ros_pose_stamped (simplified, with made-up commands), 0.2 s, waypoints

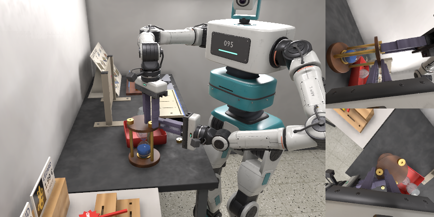R 515 -1 185, -1 0 -100, 8 -100 0, 35. L 472 -26 161, 44 -90 0, 0 0 100, 10. Base. Camera 977 748 645, -51 -75 -42, -83 56 0
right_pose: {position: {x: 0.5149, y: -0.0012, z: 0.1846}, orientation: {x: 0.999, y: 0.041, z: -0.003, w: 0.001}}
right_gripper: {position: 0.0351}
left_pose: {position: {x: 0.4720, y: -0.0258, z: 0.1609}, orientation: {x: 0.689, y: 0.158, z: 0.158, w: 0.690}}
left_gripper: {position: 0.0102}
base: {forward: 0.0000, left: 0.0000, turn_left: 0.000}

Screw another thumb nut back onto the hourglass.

right_pose: {position: {x: 0.5148, y: -0.0013, z: 0.1845}, orientation: {x: 0.961, y: 0.277, z: -0.003, w: 0.002}}
left_pose: {position: {x: 0.4722, y: -0.0255, z: 0.1611}, orientation: {x: 0.687, y: 0.157, z: 0.160, w: 0.691}}
left_gripper: {position: 0.0014}
